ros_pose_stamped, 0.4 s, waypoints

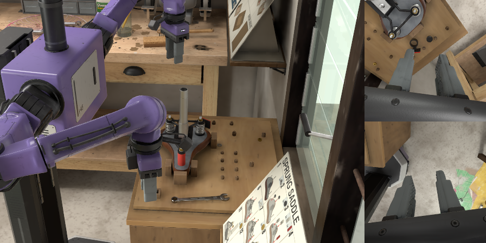R 410 -349 1038, 0 0 -100, 42 -91 0, 34. L 344 231 1113, 0 0 -100, -71 71 0, 35. Base. Camera 665 -1221 1793, -17 83 -53, 98 20 1
right_pose: {position: {x: 0.4101, y: -0.3492, z: 1.0376}, orientation: {x: -0.977, y: -0.215, z: -0.001, w: 0.001}}
right_gripper: {position: 0.0337}
left_pose: {position: {x: 0.3445, y: 0.2312, z: 1.1126}, orientation: {x: 0.383, y: -0.924, z: 0.000, w: 0.002}}
left_gripper: {position: 0.0348}
base: {forward: 0.0000, left: 0.0000, turn_left: 0.000}

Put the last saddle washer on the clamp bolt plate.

right_pose: {position: {x: 0.4099, y: -0.3492, z: 1.0376}, orientation: {x: -0.977, y: -0.215, z: -0.002, w: 0.000}}
left_pose: {position: {x: 0.3437, y: 0.2315, z: 1.1125}, orientation: {x: 0.383, y: -0.924, z: -0.002, w: 0.003}}
base: {forward: 0.0000, left: 0.0000, turn_left: 0.202}
